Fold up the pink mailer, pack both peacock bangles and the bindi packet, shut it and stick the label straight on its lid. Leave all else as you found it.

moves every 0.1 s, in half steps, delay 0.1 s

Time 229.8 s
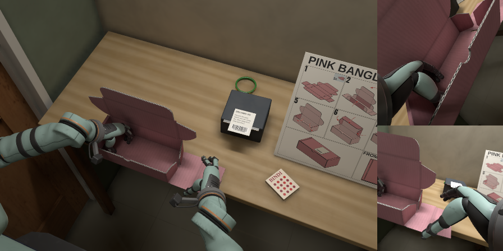C556 R495721359458580544552481583081t513489603i518589604m503590605e523708252 L440736392500600500430500429036t513485604i518438605m504436605e352709365

R508516490503532480500
R508518490503530480500
R506518489502530482500 Lt501499500i500498500
R508516490502530482500
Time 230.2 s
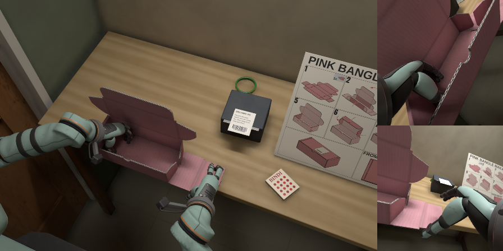C556 R498725357481583552567472569081t513489603i518589604m503590605e510719250 L440736392500600500430500429036t513485604i517437605m504436605e352709365

R508518490500530481500 Li500498501
R508520490502532482500e443526500
R508522490506532483500
R511524491513530485500
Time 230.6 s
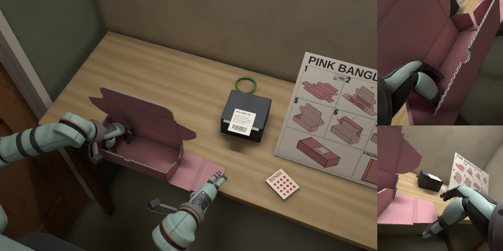C556 R501730354509583555577459549081t513489603i518589604m503590605e494727249 L440736392500600500430501429036t513485604i517437605m504436605e352709365

R511526493518528489500 Li500497500
R513528494523524495500 Lm500501500
R515528494528520499500
R514528496531516502500e481502487
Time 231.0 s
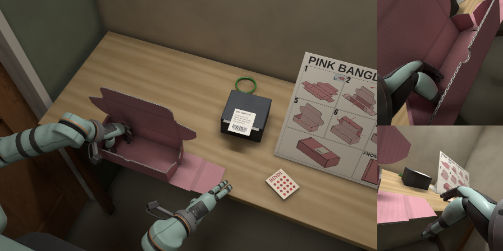C556 R504735353524575562582450528081t513489603i518589604m503590605e487728247 L440736392501600500430501429036t513485604i517437605m504436605e352709365

R515526501528514503500e487502496
R518514523516508501500 Lt500499501
R520498542
R515476530499502502500 Lm499501501
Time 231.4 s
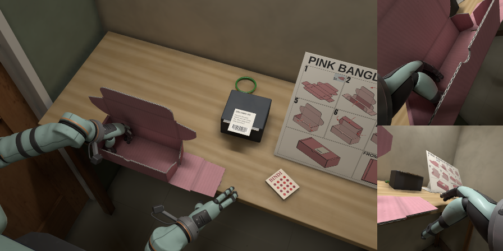C556 R508740355530562573584447510081t513489603i518589604m503590605e484729247 L440736392500600500430500429036t513485604i517436605m504436605e352709365

R509456511498504506500 Li501498501
R503440505497506508500e490506522
R495434509494506511500e486508535
R483432513494508513500e490506549
